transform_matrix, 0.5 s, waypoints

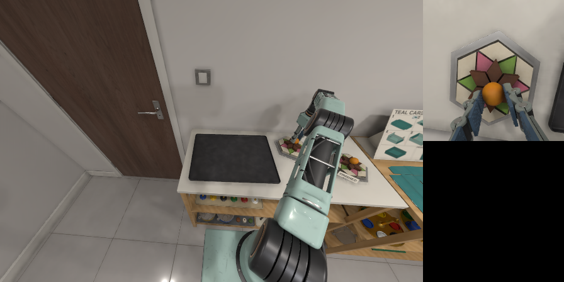R 635 -347 89, 0 -1 -100, -41 91 -1, 35. Base. Camera 0 140 714, 68 4 -73, 6 -100 0
matrix: -0.912 -0.410 0.000 0.635 -0.410 0.912 -0.009 -0.347 0.004 -0.008 -1.000 0.089; gripper: 0.035
base: 0.000 0.000 0.000

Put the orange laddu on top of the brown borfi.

matrix: -0.912 -0.409 0.000 0.636 -0.409 0.912 -0.010 -0.347 0.004 -0.009 -1.000 0.081; gripper: 0.033
